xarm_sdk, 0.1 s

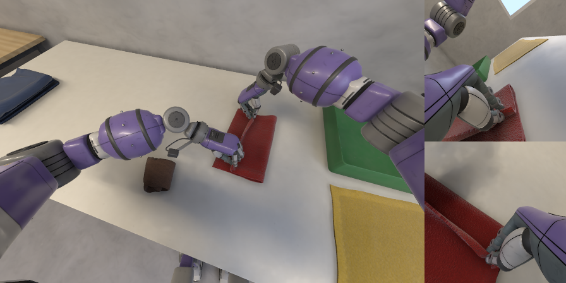R 573 -111 37, -10 -33 -94, 28 90 -34, 0, tips 16 38 125, 21 51 126, 4 52 125, -12 47 122. L 367 -45 37, -7 -42 -91, 16 89 -42, 0, tips 16 -38 124, 22 -51 126, 5 -48 125, -12 -47 122. Base. Head 5 58. Camera 160 6 482, 53 5 -85, 9 -100 0
right.set_servo_cartesian([572.8, -111.4, 36.9, -159.8, 0.0, 162.9])
right.set_gripper_position(0)
right.move_thumb(16.2, 37.9, 124.5)
right.move_index(21.1, 51.4, 126.0)
right.move_middle(3.8, 51.7, 125.5)
right.move_ring(-12.5, 47.3, 122.0)
left.set_servo_cartesian([367.2, -45.5, 37.0, -155.0, -0.1, 170.0])
left.set_gripper_position(0)
left.move_thumb(15.9, -38.4, 123.8)
left.move_index(22.2, -51.5, 126.0)
left.move_middle(4.7, -47.8, 125.2)
left.move_ring(-12.0, -47.0, 122.0)
base.move(0.0, 0.0, 0.0)
head.move(5.1, 58.0)

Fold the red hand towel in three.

right.set_servo_cartesian([574.0, -108.8, 35.9, -159.9, 0.1, 162.9])
right.move_thumb(21.3, 78.4, 101.2)
right.move_index(18.2, 26.3, 112.7)
right.move_middle(4.9, 39.3, 118.5)
right.move_ring(-12.5, 47.6, 121.9)
left.set_servo_cartesian([367.5, -42.4, 36.5, -155.0, -0.1, 170.0])
left.move_thumb(21.1, -77.5, 101.7)
left.move_index(17.4, -23.1, 110.9)
left.move_middle(5.1, -36.5, 118.4)
left.move_ring(-12.5, -47.4, 121.8)
base.move(-0.1, 0.0, 0.0)
